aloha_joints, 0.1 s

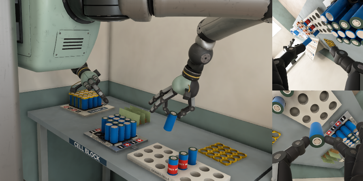R joints 96 59 -111 120 -57 5 20, 439 -192 195, 0 34 -94, -65 72 26, 25, tips 0 -23 144, 23 78 145, 0 19 146, -23 85 142. L joints 73 70 -109 112 -23 32 -4, 405 144 183, -5 -87 -50, 72 31 -62, 47, tips 0 33 145, 23 -100 132, 0 -31 147, -23 -102 129. Torso joints 893. Base. Camera -371 -715 511, 73 64 -25, 67 -74 5
[1.276, 1.216, -1.898, 1.955, -0.403, 0.550, -0.077, 0.37, 0.000, 0.033, 0.145, 0.023, -0.100, 0.132, 0.000, -0.031, 0.147, -0.023, -0.102, 0.129, 1.668, 1.028, -1.935, 2.099, -0.996, 0.079, 0.341, 0.20, 0.000, -0.023, 0.144, 0.023, 0.078, 0.145, 0.000, 0.019, 0.146, -0.023, 0.085, 0.142, 0.893, 0.000, 0.000, 0.000]

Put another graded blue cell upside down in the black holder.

[1.212, 1.213, -1.886, 1.869, -0.312, 0.718, -0.096, 0.37, 0.000, 0.033, 0.145, 0.023, -0.103, 0.128, 0.000, -0.031, 0.147, -0.023, -0.102, 0.129, 1.597, 1.091, -1.906, 2.113, -0.851, 0.123, 0.286, 0.08, 0.000, 0.001, 0.133, 0.023, 0.078, 0.146, 0.000, -0.018, 0.126, -0.023, 0.080, 0.145, 0.893, 0.000, 0.000, 0.000]
